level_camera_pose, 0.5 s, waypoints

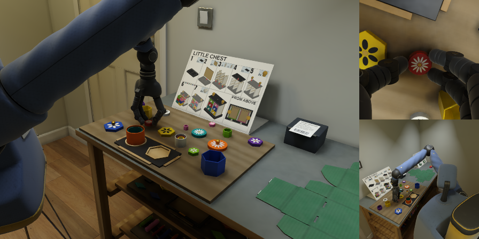R -116 493 1045, -1 100 1, -90 -1 44, 28, tips 0 -27 177, 15 23 178, -15 23 178. Base. Camera 545, 1 42 91, 100 -2 0
R471623511499600501410499544028t500500500i500500500m500500500 B500500500

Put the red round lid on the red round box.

R495613488499600501410499544013t500502499i500498499m500498500
